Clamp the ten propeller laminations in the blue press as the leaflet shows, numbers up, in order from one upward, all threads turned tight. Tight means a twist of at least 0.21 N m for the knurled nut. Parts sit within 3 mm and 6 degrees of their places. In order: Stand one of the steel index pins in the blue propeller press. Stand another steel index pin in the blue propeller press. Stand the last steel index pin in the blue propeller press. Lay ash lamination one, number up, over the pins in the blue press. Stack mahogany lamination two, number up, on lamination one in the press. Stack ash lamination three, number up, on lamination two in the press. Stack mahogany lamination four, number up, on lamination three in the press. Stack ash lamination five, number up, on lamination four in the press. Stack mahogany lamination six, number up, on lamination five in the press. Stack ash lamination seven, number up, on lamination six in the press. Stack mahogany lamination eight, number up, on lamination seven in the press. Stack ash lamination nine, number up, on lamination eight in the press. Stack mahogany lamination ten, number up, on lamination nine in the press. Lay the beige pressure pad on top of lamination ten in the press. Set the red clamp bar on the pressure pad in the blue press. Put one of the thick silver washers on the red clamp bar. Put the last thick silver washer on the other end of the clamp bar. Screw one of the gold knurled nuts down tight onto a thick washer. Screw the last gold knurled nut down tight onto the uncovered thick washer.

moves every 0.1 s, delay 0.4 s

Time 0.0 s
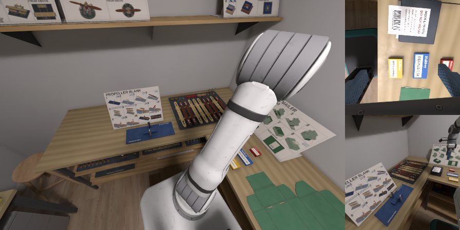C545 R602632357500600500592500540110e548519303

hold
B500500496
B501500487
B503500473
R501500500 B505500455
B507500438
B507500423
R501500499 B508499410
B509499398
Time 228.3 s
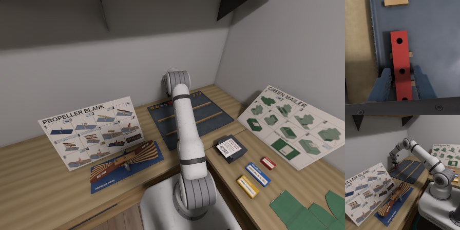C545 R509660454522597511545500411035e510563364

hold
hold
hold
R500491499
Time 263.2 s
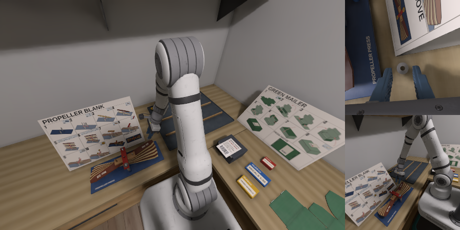C545 R466656361460591485465500594031e508525322

R498505499
R498505499
R498505499
R498505499
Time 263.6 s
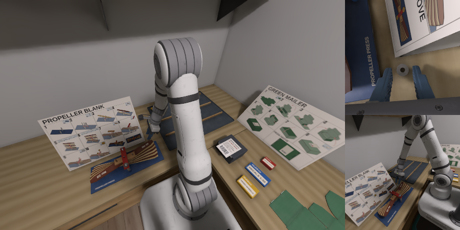C545 R465658361461591485465500594031e507526323

R498505499
R497505499
R497505499
R498505499
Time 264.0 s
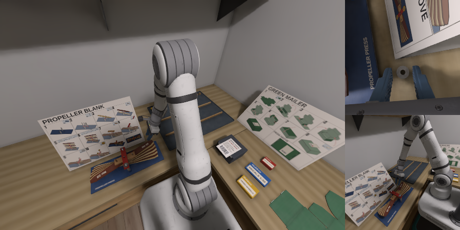C545 R464660360461591485465500594031e506527325

R498505499
hold
hold
R500500500
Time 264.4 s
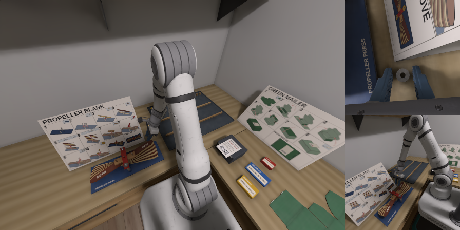C545 R463662360461591485465500594031e504528326

hold
hold
hold
hold
hold
R500500500500500500469
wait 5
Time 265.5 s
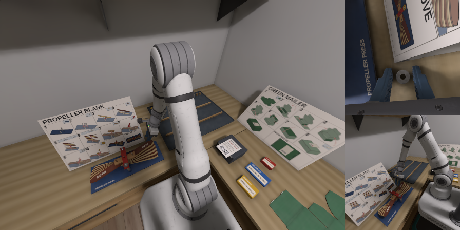C545 R463662360460591485465500594025e504528327

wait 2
R500491500
R502482501
R510470507
R517464512500499500500
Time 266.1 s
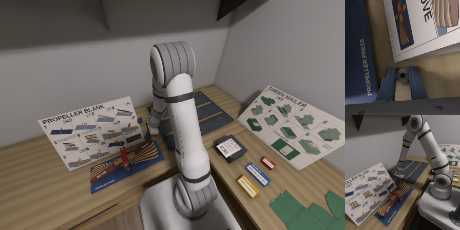C545 R463662360460591485465500594019e504528327

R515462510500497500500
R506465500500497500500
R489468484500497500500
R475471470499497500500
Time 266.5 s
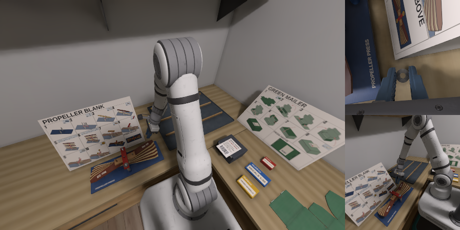C545 R467650363460591485464500593019e509524320

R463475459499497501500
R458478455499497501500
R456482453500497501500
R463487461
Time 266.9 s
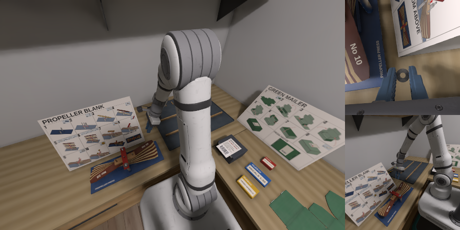C545 R462638356461591483460500592019e512519308

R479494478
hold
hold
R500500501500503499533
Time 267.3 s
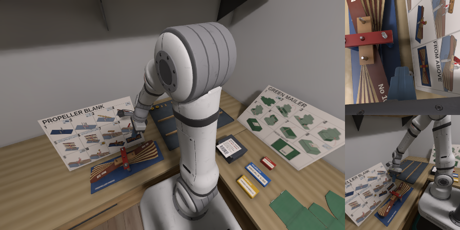C545 R446631339461591482457499590000e512516296

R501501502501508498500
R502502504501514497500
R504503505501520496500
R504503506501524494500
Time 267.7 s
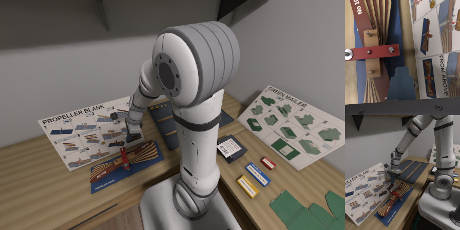C545 R445631339462591483460500591000e512516295

R505503507501526494500
R505504507501526493500
R506504507500526493500
R505504506499526493500
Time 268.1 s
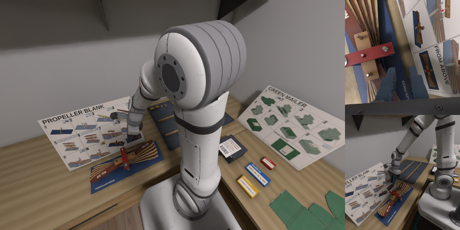C545 R447632341464593495487500599033e513515293

R506504506499527494500
R506504506498527494500
R506503505498527494500
R506503505497527494500
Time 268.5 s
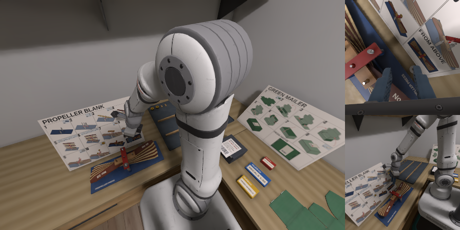C545 R449634343472596505518500598033e513515291

R506504504496527495500
R506505505496527495500
R505507504496527495500
R503514504495525496500
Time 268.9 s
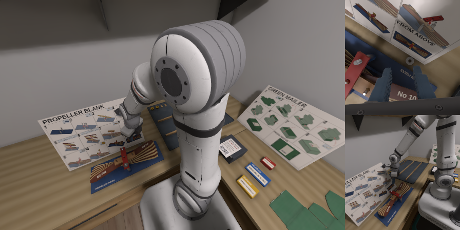C545 R451635345483598511552500585033e511515292

R502521504495523497500
R501524504496518498500
R500522503498512498500
R500513501499506499500
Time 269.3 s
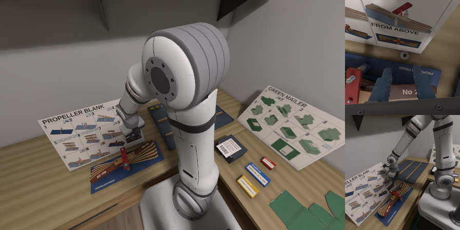C545 R453640347494599508582500558033e507517296

hold
R500500500
hold
hold
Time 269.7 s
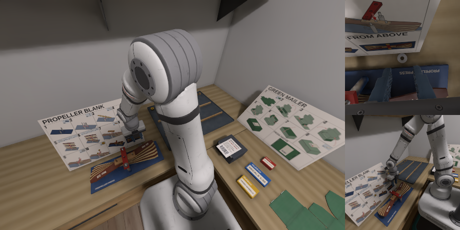C545 R453647348497600506589500545033e501519302

R500507500
R500515500
R499523501
R499526501
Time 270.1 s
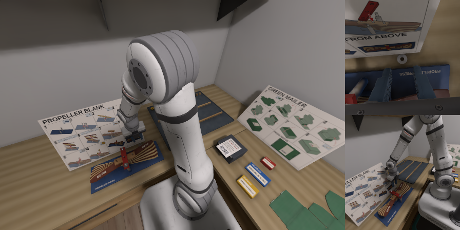C545 R453647348497600506590500545033e500519302

R499525501
R500520500
R500511500
R500504500
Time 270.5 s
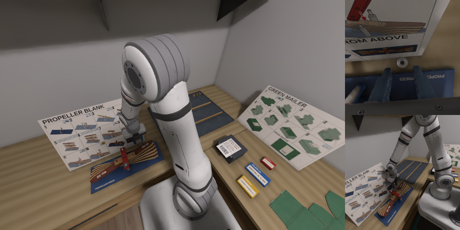C545 R453655349497600506589500545033e495522307

hold
hold
hold
R500500500
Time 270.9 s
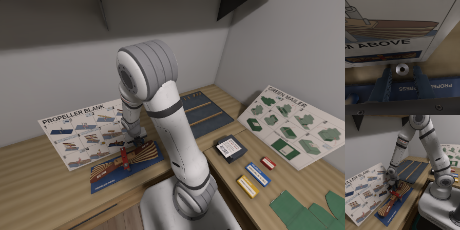C545 R453660349497600506589500545033e492524310

R500503500
R500505500
R500506500
R500505500
R500506500
R500505500
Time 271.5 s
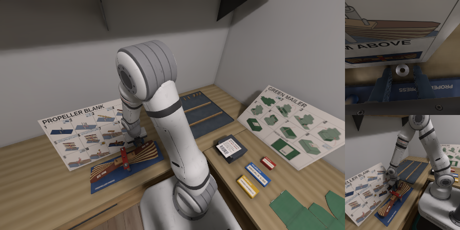C545 R453662349497600506589500545033e491525311

hold
R500500500
hold
hold
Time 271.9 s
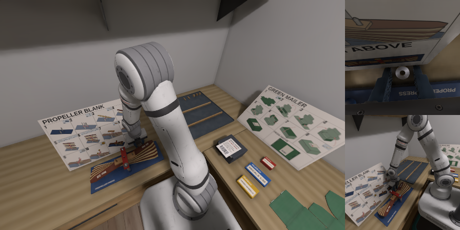C545 R452663349497600506589500545033e490526312

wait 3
R500500500500500500497
hold
R500500500500500500497
R500500500500500500497
hold
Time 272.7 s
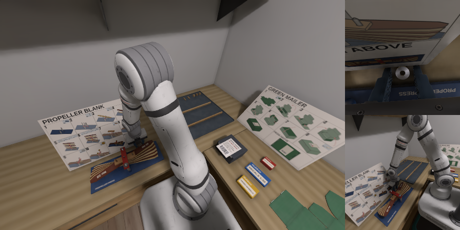C545 R453663349497600506589500545033e490526312

R500500500500500500497
hold
R500500500500500500497
hold
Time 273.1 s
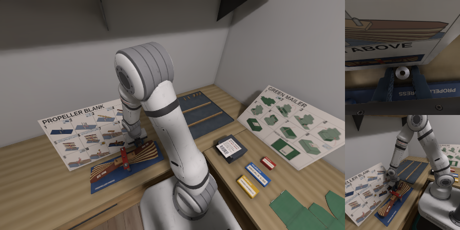C545 R453663349497600506589500545027e490526312

R500500500500500500497
hold
R500500500500500500497
R500500500500500500497
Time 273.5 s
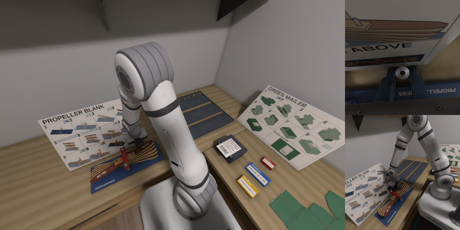C545 R453663349497600506589500545020e490526312

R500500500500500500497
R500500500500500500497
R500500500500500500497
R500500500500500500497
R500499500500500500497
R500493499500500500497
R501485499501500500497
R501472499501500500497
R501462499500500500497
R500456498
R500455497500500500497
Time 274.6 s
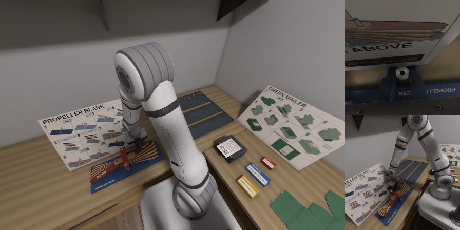C545 R453662349497600506589500545020e492524310

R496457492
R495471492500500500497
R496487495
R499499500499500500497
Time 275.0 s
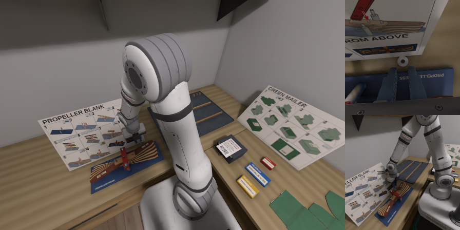C545 R453644348497600507589500545014e502519300

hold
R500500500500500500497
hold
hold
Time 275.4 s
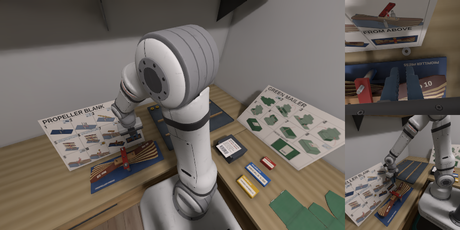C545 R451637346497600507589500545007e506517296

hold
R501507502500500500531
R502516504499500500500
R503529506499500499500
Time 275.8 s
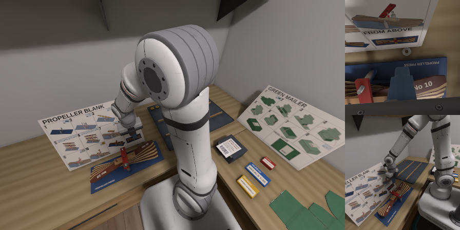C545 R451637346497600506589500545000e506517296

R504537506499500499500
R503540504
R502538503
R501531501500500500500
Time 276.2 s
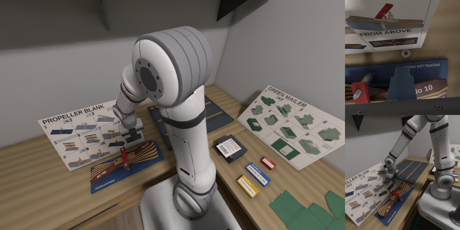C545 R452645348497600505589500545012e502518300

R501523501
R500512500
hold
hold
